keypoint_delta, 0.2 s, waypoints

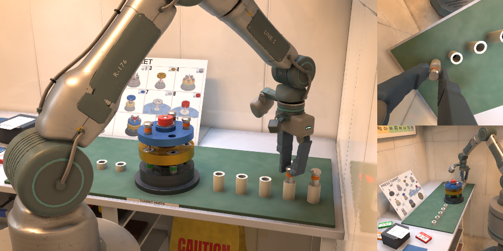R 240 466 987, 0 100 1, -52 0 85, 25. Base. Camera 556, 0 34 94, 100 1 0

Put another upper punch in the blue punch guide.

R501500499494501508504501491 B500500500
